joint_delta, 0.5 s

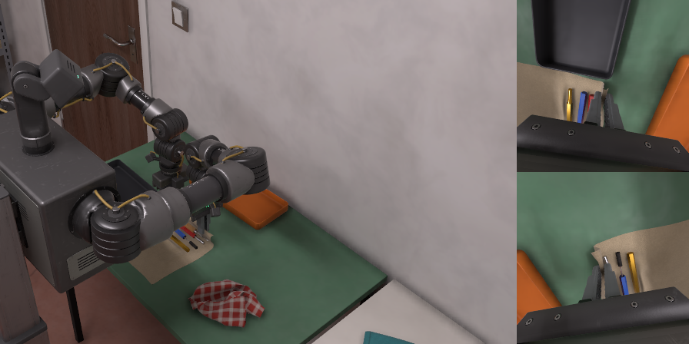R joints 87 4 -110 90 -69 -3 89, 488 -41 842, 1 0 -100, -100 5 -1, 8. L joints 89 15 -113 97 -67 -4 78, 497 120 842, 1 0 -100, 100 -5 1, 8. Torso joints 753. Base. Camera -439 -1146 2182, 57 55 -61, 72 -69 5

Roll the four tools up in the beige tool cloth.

R480498497619490445615501 L476515500631485429606501 B500500500
